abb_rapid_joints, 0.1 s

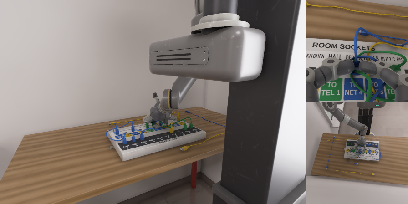R joints 55 89 30 130 16 -90 62, 526 -81 81, 79 -16 -59, -12 -99 10, 7, tips 0 -17 159, 30 126 156, 0 13 161, -30 126 156. Torso joints 970. Base. Camera -260 406 404, 83 -51 -23, -52 -85 -1
MoveAbsJ [55.2,88.5,30.1,130.4,16.3,-90.5,62.3], vmax, fine, tool0;
g_MoveTo 6.8;
Set_thumb [0.0,-16.8,159.0];
Set_index [30.3,125.8,156.0];
Set_middle [0.0,13.3,161.4];
Set_ring [-30.3,126.2,155.7];
Set_torso [969.9];
Set_base [0.0,0.0,0.0];

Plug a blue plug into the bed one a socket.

MoveAbsJ [54.6,88.9,30.6,129.9,17.0,-90.6,62.0], vmax, fine, tool0;
g_MoveTo 0.0;
Set_thumb [0.0,-6.9,152.6];
Set_index [30.3,126.1,155.6];
Set_middle [0.0,-2.2,152.5];
Set_ring [-30.3,126.0,155.6];
